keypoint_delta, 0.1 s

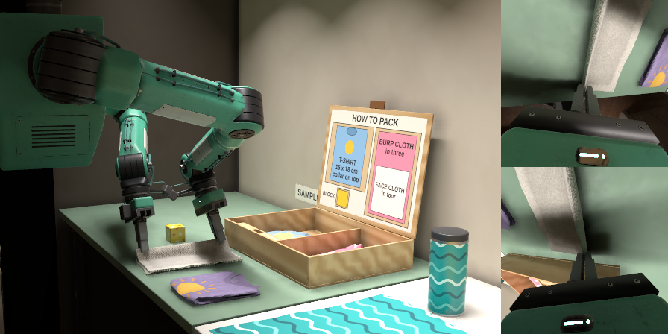R -81 451 1661, 30 92 -25, -45 37 81, 4. L -269 451 1559, 17 93 -32, 44 -36 -82, 6. Base. Camera 493, 0 15 99, 100 0 0

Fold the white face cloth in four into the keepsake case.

R494508512502499498506497490 L493509513506493489502499495 B500500500
